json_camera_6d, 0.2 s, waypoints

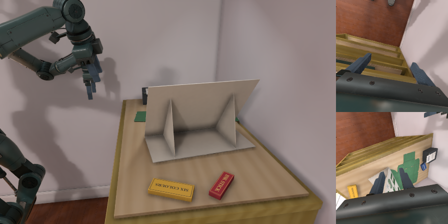R -234 -126 708, 11 68 73, -10 -72 69, 40. L -404 -98 1142, 0 92 39, -16 -38 91, 110. Base. Camera 1237, 0 -92 -39
{"right": {"position": [-0.234, -0.126, 0.708], "rotation": [-0.988, 0.152, 0.011, -0.103, -0.718, 0.688], "gripper": 0.040}, "left": {"position": [-0.404, -0.098, 1.142], "rotation": [-0.987, 0.063, -0.148, -0.161, -0.382, 0.910], "gripper": 0.110}, "base": [0.000, 0.000, 0.000]}

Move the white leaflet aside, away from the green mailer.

{"right": {"position": [-0.197, -0.160, 0.680], "rotation": [-0.983, 0.170, 0.069, -0.096, -0.796, 0.598], "gripper": 0.040}, "left": {"position": [-0.404, -0.098, 1.142], "rotation": [-0.987, 0.062, -0.148, -0.161, -0.382, 0.910], "gripper": 0.110}, "base": [0.000, 0.000, 0.000]}
